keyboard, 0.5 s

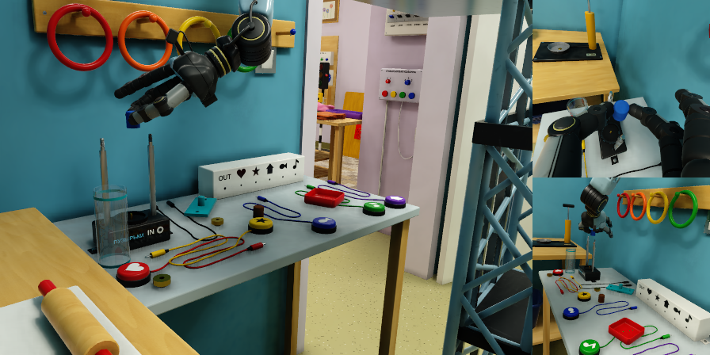R -251 102 878, -80 53 -28, -40 -11 91, 20, tips 0 -23 175, 30 95 177, 0 21 178, -30 93 176. Camera 370, 1 25 97, 100 -3 0

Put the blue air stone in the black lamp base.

> a6 f116 s7 x16 thumb 0 7 -3 middle 0 -12 -5
